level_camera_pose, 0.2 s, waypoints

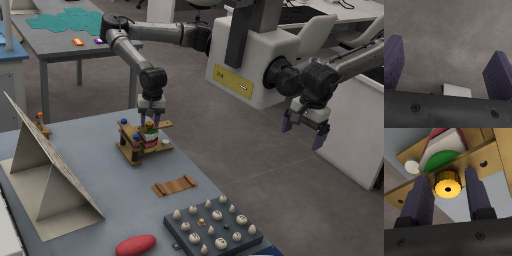R -51 817 1353, 0 100 -1, -98 0 -20, 39. L 387 602 1014, 0 100 0, -68 0 74, 94. Base. Camera 948, 7 52 85, 99 -13 0
R487704588500600499402500480039 L597651503500600500432500574094 B500500500

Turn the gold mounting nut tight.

R487704588500600499402500481002 B500501500
